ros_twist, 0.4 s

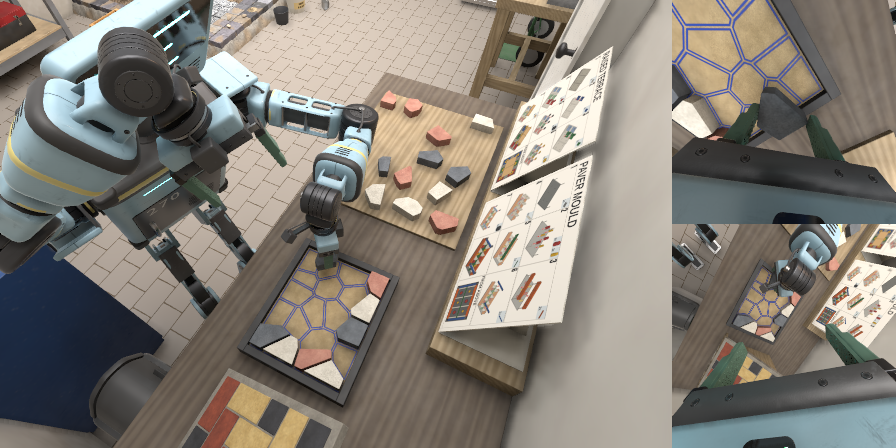R 471 12 495, 19 31 -93, 39 85 36, 110. L 479 155 97, 0 0 -100, -83 55 0, 66. Base. Camera 832 -165 927, -39 40 -83, 73 68 -1

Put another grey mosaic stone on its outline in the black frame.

right_twist: {linear: {x: 0.000, y: 0.000, z: 0.000}, angular: {x: 0.00, y: 0.00, z: 0.00}}
right_gripper: {position: 0.110}
left_twist: {linear: {x: 0.002, y: -0.002, z: -0.027}, angular: {x: 0.00, y: 0.00, z: 0.00}}
left_gripper: {position: 0.057}
cmd_vel: {linear: {x: 0.000, y: 0.000}, angular: {z: 0.000}}
